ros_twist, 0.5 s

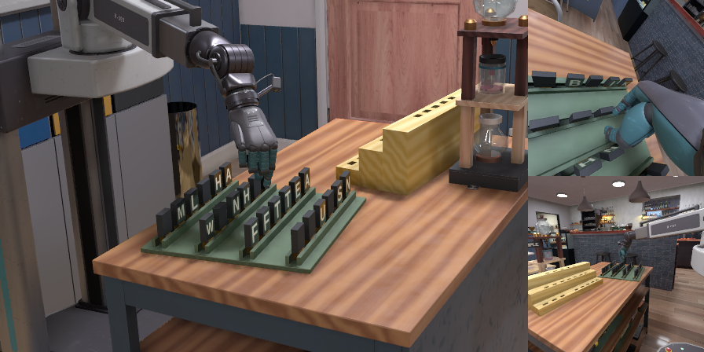R 621 -321 107, -7 7 -100, 74 -66 -10, 9, tips 15 28 122, 15 67 123, 6 36 87, -9 32 79, -18 32 71. Camera 1322 -1745 664, -42 85 -33, 90 42 -5

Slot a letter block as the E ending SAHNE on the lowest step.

twist: {linear: {x: -0.098, y: -0.124, z: -0.003}, angular: {x: -0.04, y: -0.05, z: 1.33}}
gripper: {position: 0.009}
thumb: {thumb_x: 0.000, thumb_y: 0.000, thumb_z: 0.000}
index: {index_x: 0.000, index_y: 0.000, index_z: 0.000}
middle: {middle_x: 0.000, middle_y: 0.000, middle_z: 0.000}
ring: {ring_x: 0.000, ring_y: 0.000, ring_z: 0.000}
little: {little_x: 0.000, little_y: 0.000, little_z: 0.000}
